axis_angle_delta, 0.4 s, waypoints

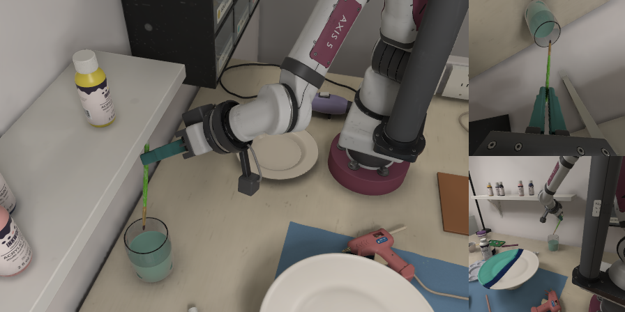R 304 353 239, 80 8 -60, 21 89 41, 5. Camera -3 730 721, 28 -64 -72, -91 -40 0

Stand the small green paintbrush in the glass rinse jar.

position: -0.1 0.1 -1.3; rotation: 0.57 0.80 -0.20 0.2; gripper: 0.0
